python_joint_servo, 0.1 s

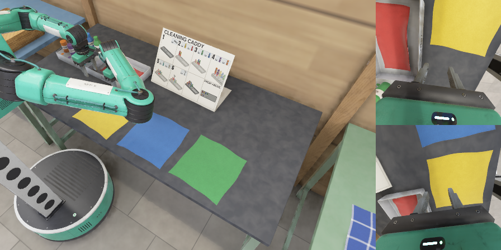R joints 64 64 -76 126 -105 88 -28, 445 -289 140, 0 1 -100, -100 2 0, 50. L joints 71 7 -85 103 72 -96 2, 448 -89 140, 0 -1 -100, -100 3 0, 51. Torso joints 687. Base. Camera -157 -1048 1008, 52 32 -79, 52 -85 0
right.servo_j([1.113, 1.121, -1.334, 2.200, -1.830, 1.537, -0.489])
right.gripper.move(0.050)
left.servo_j([1.233, 0.130, -1.484, 1.794, 1.249, -1.675, 0.031])
left.gripper.move(0.051)
torso.move(0.687)
base.move(0.000, 0.000, 0.000)

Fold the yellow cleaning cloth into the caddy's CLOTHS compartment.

right.servo_j([1.058, 1.213, -1.347, 2.272, -1.868, 1.483, -0.480])
left.servo_j([1.202, 0.078, -1.518, 1.803, 1.214, -1.669, 0.079])
